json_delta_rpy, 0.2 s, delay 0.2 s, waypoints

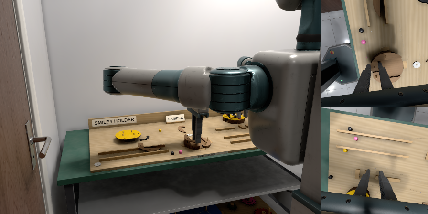R 559 -185 919, 0 0 -100, 7 100 0, 28. L 456 125 877, 0 0 -100, 100 -8 0, 23. Base. Camera -504 631 1334, 91 -32 -28, -34 -94 -1

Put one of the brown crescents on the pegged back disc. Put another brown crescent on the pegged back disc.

{"right": {"position": {"x": -0.2, "y": 0.4, "z": 0.1}, "rotation": {"roll": 0.1, "pitch": -0.1, "yaw": 0.6}}, "left": {"position": {"x": -0.1, "y": -0.7, "z": -11.6}, "rotation": {"roll": 0.0, "pitch": -0.1, "yaw": -0.1}, "grip": 0.14}, "base": {"forward": 0.0, "left": -0.1, "turn_left": 0.0}}
